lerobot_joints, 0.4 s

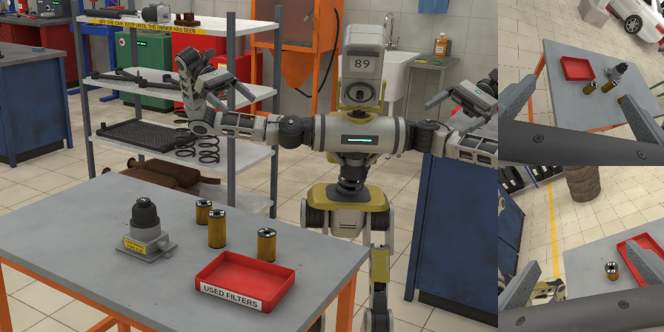R joints 53 94 1 92 -36 96 -24, 307 -375 427, 45 75 -49, 83 -55 -8, 110. L joints 83 53 -23 106 -70 84 22, 407 172 428, 43 -81 -41, -75 -57 34, 110. Torso joints 372. Base. Camera 1784 -239 815, -93 -6 -36, -7 100 1
{"right_j1.pos": 53.1, "right_j2.pos": 94.4, "right_j3.pos": 0.6, "right_j4.pos": 91.7, "right_j5.pos": -36.5, "right_j6.pos": 95.8, "right_j7.pos": -24.2, "right_grip.pos": 100, "left_j1.pos": 83.0, "left_j2.pos": 52.8, "left_j3.pos": -22.7, "left_j4.pos": 106.3, "left_j5.pos": -70.2, "left_j6.pos": 83.8, "left_j7.pos": 22.3, "left_grip.pos": 100, "t1.pos": 372.0, "forward.pos": 0.0, "left.pos": 0.0, "turn_left.pos": 0.0}

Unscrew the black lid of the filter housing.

{"right_j1.pos": 59.5, "right_j2.pos": 100.6, "right_j3.pos": -11.8, "right_j4.pos": 92.7, "right_j5.pos": -38.0, "right_j6.pos": 92.4, "right_j7.pos": -19.3, "right_grip.pos": 91, "left_j1.pos": 82.9, "left_j2.pos": 52.8, "left_j3.pos": -22.6, "left_j4.pos": 106.4, "left_j5.pos": -70.2, "left_j6.pos": 83.8, "left_j7.pos": 22.2, "left_grip.pos": 100, "t1.pos": 372.5, "forward.pos": 0.0, "left.pos": 0.0, "turn_left.pos": 0.0}
